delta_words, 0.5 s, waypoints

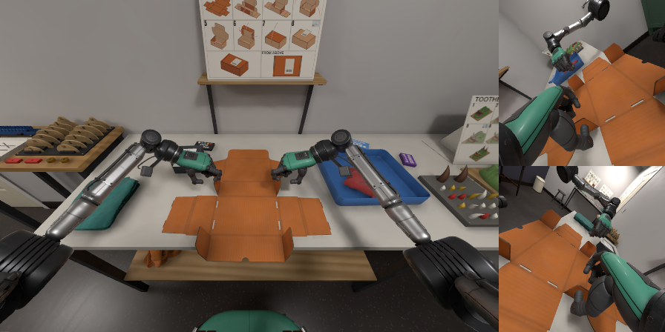R 122 445 386, -24 97 1, -97 -24 1, 23, tips 17 21 107, 17 73 107, 7 44 74, -10 40 66, -21 39 60. L -140 445 385, 24 97 1, -97 24 0, 22, tips 17 -21 106, 17 -72 108, 6 -43 74, -10 -41 66, -21 -39 59. Base. Head 0 38. Camera 535, 0 69 73, 100 0 0

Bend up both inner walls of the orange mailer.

R right 116 down 23 near 95 tipnear 1 tipright 5 close 1t500500500i500500500m500500500r500500499l499500500 L left 118 down 24 near 90 tipleft 5t500500500i499500500m500500499r500500500l500500500 B500500500 E500499
